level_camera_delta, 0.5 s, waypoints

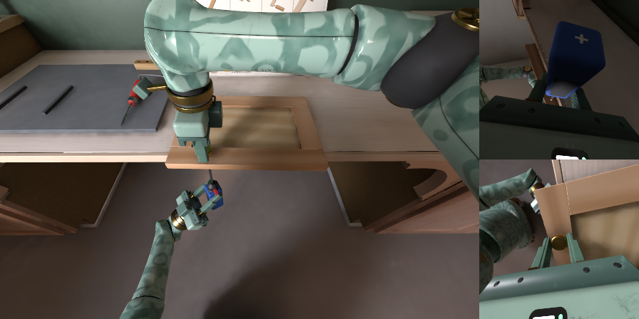R -76 297 252, -1 100 0, 0 0 100, 31. L -76 478 249, 72 -55 42, -50 0 87, 42. Base. Head 0 53. Camera 1101, 0 80 60, 100 0 0

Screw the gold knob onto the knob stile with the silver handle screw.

R501504500500500500469 L500496500500500500490 B500500500
